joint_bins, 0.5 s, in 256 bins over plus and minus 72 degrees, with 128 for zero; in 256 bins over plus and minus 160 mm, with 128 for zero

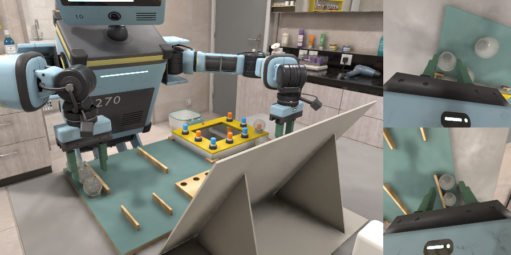R joints 135 48 -101 109 99 -87 55, 490 -229 81, 0 0 -100, 9 -100 0, 57. L joints 117 52 -82 84 87 -94 37, 577 361 46, 0 0 -100, 9 -100 0, 42. Torso joints 355. Base. Camera 1111 -360 420, -77 52 -37, 56 83 0

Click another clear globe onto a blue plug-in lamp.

127 128 128 128 127 129 128 131 138 134 134 140 136 113 135 72 131 128 128 128
